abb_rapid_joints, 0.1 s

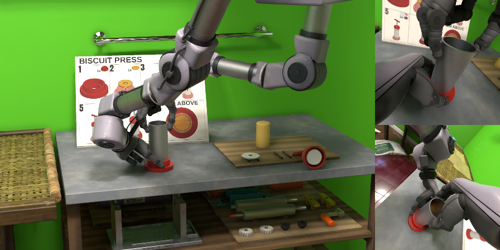R joints 1 -6 94 -159 69 131, 449 -45 882, 0 0 -100, 71 70 0, 47, tips 14 15 124, 23 78 125, 5 77 125, -12 41 57, -27 39 52. L joints 26 -11 40 51 -65 -39, 455 -43 781, -47 -56 -68, -79 62 3, 61, tips 15 -8 124, 24 -81 125, 5 -87 125, -12 -43 55, -28 -40 51. Torso joints 570. Base. Camera -571 1296 1349, 55 -79 -27, -83 -56 -1
T_ROB_R: MoveAbsJ [1.2,-6.3,93.9,-159.3,69.4,131.2], vmax, fine, tool0;
T_ROB_R: g_MoveTo 46.9;
T_ROB_R: Set_thumb [14.2,15.4,124.3];
T_ROB_R: Set_index [23.3,77.5,125.3];
T_ROB_R: Set_middle [5.0,77.1,125.2];
T_ROB_R: Set_ring [-11.6,41.2,57.3];
T_ROB_R: Set_little [-27.4,38.5,52.4];
T_ROB_L: MoveAbsJ [26.4,-11.1,40.1,50.9,-64.7,-38.9], vmax, fine, tool0;
T_ROB_L: g_MoveTo 61.1;
T_ROB_L: Set_thumb [15.3,-7.8,124.4];
T_ROB_L: Set_index [23.5,-80.5,125.4];
T_ROB_L: Set_middle [5.0,-87.1,125.0];
T_ROB_L: Set_ring [-11.8,-43.1,55.4];
T_ROB_L: Set_little [-27.7,-40.1,51.0];
Set_torso [570.2];
Set_base [0.0,0.0,0.0];

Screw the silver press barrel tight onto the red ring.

T_ROB_R: MoveAbsJ [3.1,-5.1,91.4,-155.4,72.1,124.7], vmax, fine, tool0;
T_ROB_R: g_MoveTo 47.7;
T_ROB_R: Set_thumb [14.2,14.4,124.3];
T_ROB_R: Set_index [23.3,78.6,125.3];
T_ROB_R: Set_middle [5.0,78.1,125.2];
T_ROB_R: Set_ring [-11.6,40.2,58.5];
T_ROB_R: Set_little [-27.3,37.4,53.6];
T_ROB_L: MoveAbsJ [26.5,-11.2,39.5,50.8,-64.4,-39.0], vmax, fine, tool0;
T_ROB_L: g_MoveTo 46.2;
T_ROB_L: Set_thumb [19.0,-52.7,113.4];
T_ROB_L: Set_index [21.6,-58.0,121.3];
T_ROB_L: Set_middle [5.0,-64.1,120.8];
T_ROB_L: Set_ring [-11.6,-42.4,56.1];
T_ROB_L: Set_little [-27.5,-40.2,50.9];
